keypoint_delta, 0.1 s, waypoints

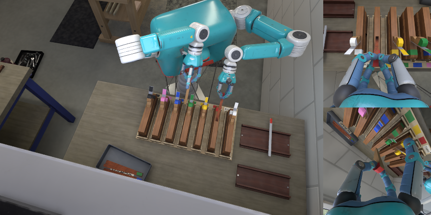R 76 833 531, -14 83 -53, 97 0 -25, 5, tips 0 -9 122, 75 0 122, 0 10 122, -75 0 122. L 243 950 503, -16 77 -62, -81 -46 -36, 2, tips 0 7 122, 8 0 122, 0 -8 122, -8 0 122. Base. Camera 1126, -6 90 43, 100 7 0

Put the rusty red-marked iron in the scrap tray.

R500500501506500498497500501t500530472i501500500m500459455r500500500 L509452537503503502496499499t500495498i495500497m500508497r505500498 B500500500
